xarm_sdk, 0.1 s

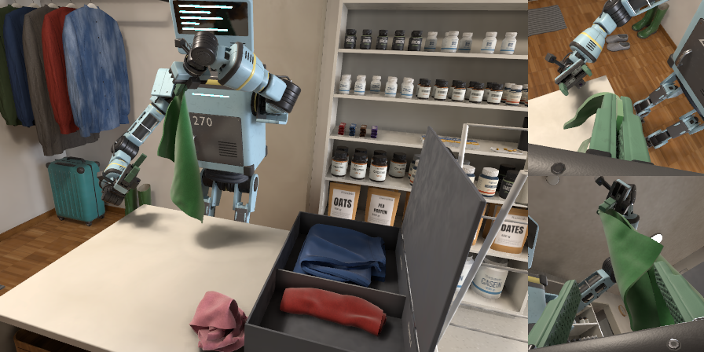R 448 -126 1055, 2 68 74, 92 28 -28, 72. L 448 56 1325, -38 -66 -65, -84 53 -4, 3. Base. Camera 1455 673 1467, -89 -28 -35, -31 95 4
right.set_servo_cartesian([448.1, -125.7, 1054.6, -21.0, -37.9, -59.7])
right.set_gripper_position(553)
left.set_servo_cartesian([448.2, 55.6, 1325.2, -176.4, -49.5, -125.0])
left.set_gripper_position(22)
base.move(0.0, 0.0, 0.0)

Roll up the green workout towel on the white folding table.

right.set_servo_cartesian([445.0, -123.0, 1054.5, -25.3, -35.7, -52.9])
left.set_servo_cartesian([443.8, 55.4, 1324.9, -178.3, -44.8, -131.2])
left.set_gripper_position(5)
